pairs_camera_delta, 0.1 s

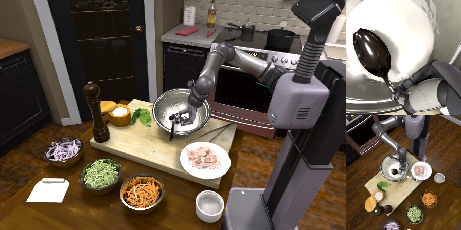R 8 28 954, -89 41 20, 46 77 44, 0, tips 13 36 104, 14 44 105, 5 37 53, -8 36 47. Camera 1613, 1 -81 -59

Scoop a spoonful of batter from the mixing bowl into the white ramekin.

position x=+0 y=+9 z=+6 rotation rx=+0.1 ry=+0.0 rz=+0.0 thumb thumb_x=+1 thumb_y=+23 thumb_z=-12 index index_x=+6 index_y=-27 index_z=-16 middle middle_x=+0 middle_y=+0 middle_z=+0 ring ring_x=+0 ring_y=+0 ring_z=+0
